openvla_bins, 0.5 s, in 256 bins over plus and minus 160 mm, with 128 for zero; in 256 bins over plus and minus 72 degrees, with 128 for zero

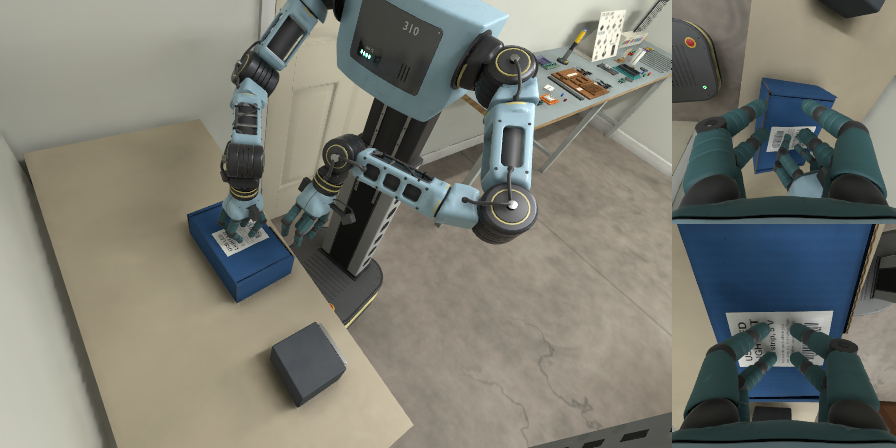R -227 15 871, -22 63 75, 75 -38 54, 20, tips 19 -22 133, 19 14 132, -19 15 131, -19 -16 132. L -84 20 811, -45 71 54, -49 31 -81, 34, tips 19 25 132, 19 -25 131, -19 -25 131, -19 25 131. Base. Camera 811, 21 -62 -75

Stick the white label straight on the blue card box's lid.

144 123 136 128 128 128 19 127 134 126 128 128 128 128 128 128 128 129 127 148 140 99 138 122 116 115 128 130 128 128 126 128 128 126 128 128 130 128 128 128 128
